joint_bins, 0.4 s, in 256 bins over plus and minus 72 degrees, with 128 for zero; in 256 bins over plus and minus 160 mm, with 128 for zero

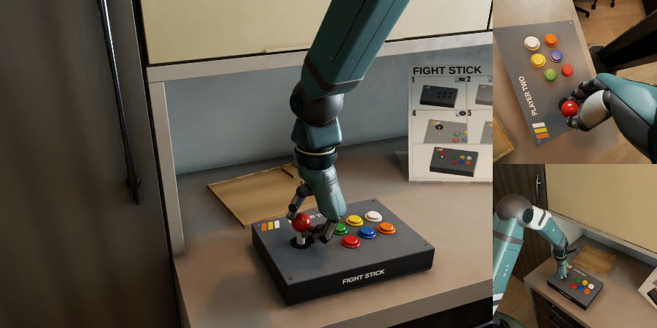R joints 11 35 110 35 160, 545 -95 101, 60 10 -80, -79 -13 -60, 24, tips 7 27 123, 24 66 126, 7 66 125. Torso joints 616. Camera 78 362 519, 73 -53 -42, -60 -80 -4

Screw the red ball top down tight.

127 128 128 127 143 19 129 128 127 127 126 127 128 128 128 128
